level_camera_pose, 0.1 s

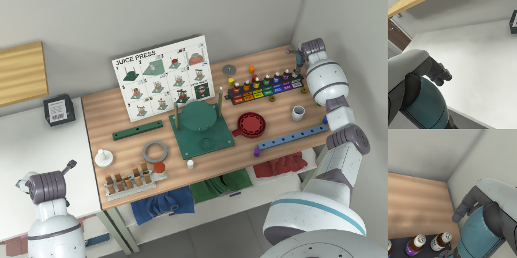R 493 1293 1186, -1 100 0, 27 0 96, 39, tips 21 17 153, 22 99 155, 8 54 93. L -511 1115 448, 0 100 0, 91 0 -41, 119, tips 21 14 152, 30 -130 154, 6 -130 154. Base. Camera 1406, -1 84 54, 100 1 0
R623823546499600500527500596039t500500500i500500500m500500500 L372779362500600500591500459119t500500500i500500500m500500500 B500500500

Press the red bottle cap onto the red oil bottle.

R623823546499600500527500596078t500477500i506524500m499535549
